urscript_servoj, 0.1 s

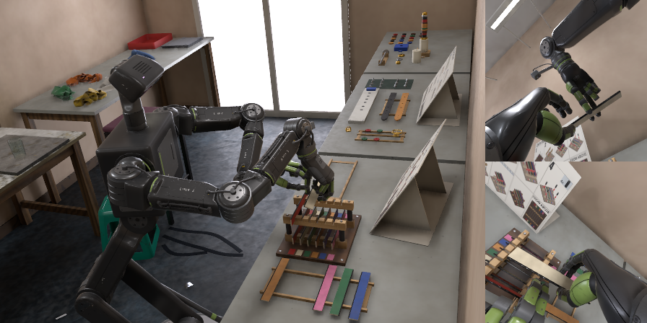R joints 81 13 -64 75 57 -105 67, 553 -42 236, -33 8 -94, 91 -24 -34, 25, tips 15 27 125, 24 66 126, 6 67 125, -10 41 61, -21 40 55. L joints 81 27 -118 116 -43 -89 116, 525 13 244, 91 -25 -34, -33 9 -94, 20, tips 15 -29 124, 23 -64 126, 6 -65 125, -10 -40 66, -22 -39 59. Torso joints 419. Base. Camera 600 -1389 1051, -17 88 -45, 98 12 -13
servoj([1.4203, 0.2183, -1.1201, 1.3096, 1.0035, -1.8309, 1.1755]) # right
rq_move(190) # right
set_thumb([0.015, 0.027, 0.125]) # right
set_index([0.024, 0.066, 0.126]) # right
set_middle([0.006, 0.067, 0.125]) # right
set_ring([-0.010, 0.041, 0.061]) # right
set_little([-0.021, 0.040, 0.055]) # right
servoj([1.4124, 0.4751, -2.0628, 2.0274, -0.7450, -1.5552, 2.0243]) # left
rq_move(202) # left
set_thumb([0.015, -0.029, 0.124]) # left
set_index([0.023, -0.064, 0.126]) # left
set_middle([0.006, -0.065, 0.125]) # left
set_ring([-0.010, -0.040, 0.066]) # left
set_little([-0.022, -0.039, 0.059]) # left
set_torso([0.419])
set_base([0.000, 0.000, 0.0000])

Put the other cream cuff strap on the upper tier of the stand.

rq_move(228) # right
set_thumb([0.015, 0.034, 0.123]) # right
set_index([0.024, 0.061, 0.125]) # right
set_middle([0.006, 0.066, 0.125]) # right
set_ring([-0.010, 0.040, 0.062]) # right
servoj([1.4039, 0.4624, -2.0544, 2.0131, -0.7387, -1.5654, 2.0211]) # left
set_thumb([0.015, -0.030, 0.124]) # left
set_middle([0.006, -0.064, 0.125]) # left
set_little([-0.021, -0.040, 0.060]) # left
set_base([0.000, 0.000, -0.0002])
